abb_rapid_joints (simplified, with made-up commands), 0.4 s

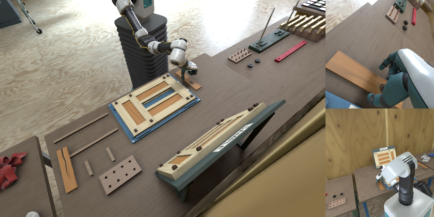R joints 47 11 69 46 -102 -67, 587 -221 857, 0 0 -100, 26 96 0, 39, tips 15 10 124, 15 84 125, 6 44 74, -10 40 66, -22 39 60. Torso joints 317. Base. Camera 1002 -924 1560, -42 45 -79, 77 63 -6
MoveAbsJ [47.5,11.4,69.0,46.0,-102.4,-67.2], v10, fine, tool0;
g_MoveTo 39.2;
Set_thumb [15.3,9.5,124.1];
Set_index [14.9,83.8,125.3];
Set_middle [6.4,43.7,74.0];
Set_ring [-9.9,40.2,65.8];
Set_little [-21.6,39.3,59.7];
Set_torso [317.2];
Set_base [0.0,0.0,0.0];

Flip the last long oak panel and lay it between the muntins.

MoveAbsJ [46.7,11.0,66.1,45.2,-99.6,-69.7], v60, fine, tool0;
g_MoveTo 39.1;
Set_thumb [14.5,9.0,124.0];
Set_index [14.6,83.9,125.3];
Set_middle [6.4,43.7,73.9];
Set_little [-21.3,39.3,59.8];
